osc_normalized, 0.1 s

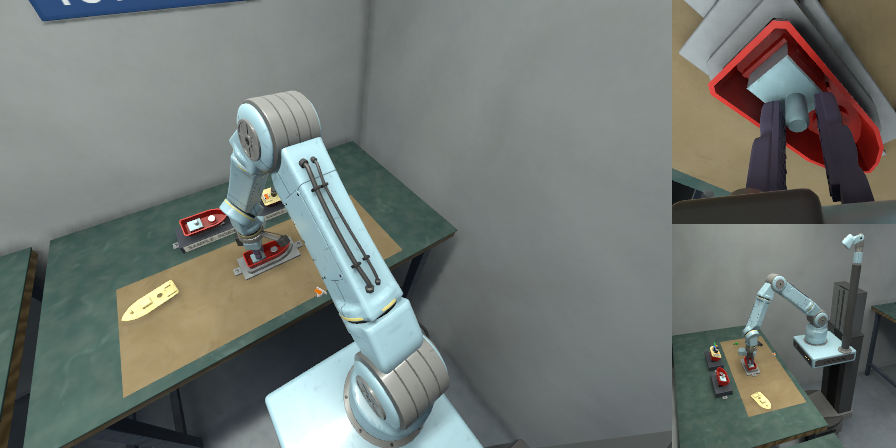R 541 100 48, 0 0 -100, 87 -49 0, 18. Base. Camera 8 145 714, 58 -34 -74, -50 -86 0

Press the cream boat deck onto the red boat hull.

[0.002, 0.014, 0.058, 0.000, 0.000, 0.007, 0.49, 0.000, 0.000, 0.000]
